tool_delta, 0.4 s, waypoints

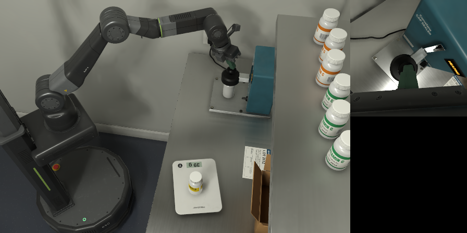R 207 1078 1060, 38 92 4, 68 -25 -69, 0. Camera 1278, -2 80 60, 100 3 0

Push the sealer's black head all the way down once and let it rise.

R494494517503498500500
